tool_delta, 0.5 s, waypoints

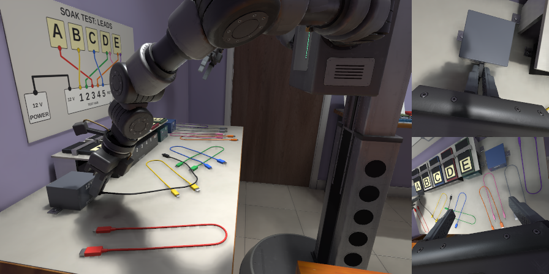R -11 27 1125, -43 87 -22, 15 31 94, 110. L -256 283 500, -48 87 9, 18 0 98, 10. Base. Camera 321, 0 29 96, 100 -2 0

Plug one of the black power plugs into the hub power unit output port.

R502500502500500500500 L499500500501501500515 B500500499
